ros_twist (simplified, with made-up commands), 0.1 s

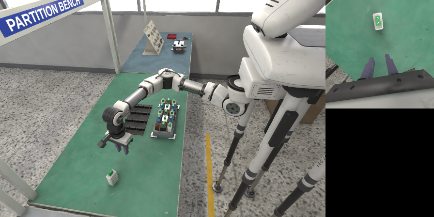R 749 206 147, 0 -1 -100, 96 -27 0, 31. Base. Camera 459 695 852, 14 -75 -64, -99 -16 -2

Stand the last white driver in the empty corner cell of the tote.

twist: {linear: {x: 0.115, y: 0.198, z: -0.014}, angular: {x: 0.00, y: 0.01, z: -0.17}}
gripper: {position: 0.031}
cmd_vel: {linear: {x: 0.000, y: 0.000}, angular: {z: 0.00}}
